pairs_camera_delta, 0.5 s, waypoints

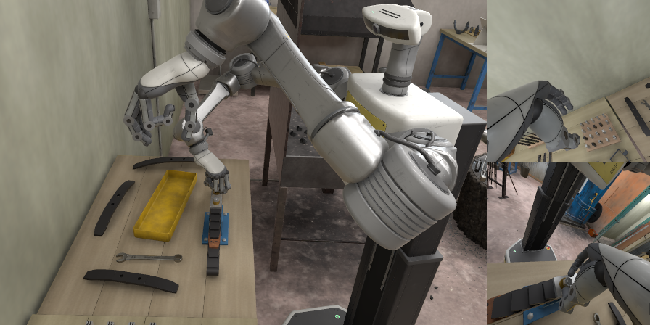R -93 96 1361, -4 85 53, 76 37 -53, 12, tips 16 31 122, 18 71 123, 7 47 80, -11 44 72. L -132 -49 678, -5 85 52, 98 -6 19, 49, tips 13 -18 134, 25 -83 135, 6 -83 135, -11 -44 71. Base. Camera 939, 5 -85 -52

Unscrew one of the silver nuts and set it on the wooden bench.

R: position x=-1 y=-2 z=+2 rotation rx=-3.5 ry=+51.1 rz=+31.4 grip=-7 thumb thumb_x=+1 thumb_y=+4 thumb_z=+0 index index_x=+0 index_y=-6 index_z=+0 middle middle_x=+0 middle_y=+0 middle_z=+0 ring ring_x=+0 ring_y=+0 ring_z=+0 | L: position x=+0 y=+0 z=+0 rotation rx=-0.1 ry=+0.0 rz=+0.0 grip=-1 thumb thumb_x=+0 thumb_y=+0 thumb_z=+0 index index_x=+0 index_y=+0 index_z=+0 middle middle_x=+0 middle_y=+0 middle_z=+0 ring ring_x=+0 ring_y=+0 ring_z=+1 | base forward=+0 left=+0 turn_left=+0.0
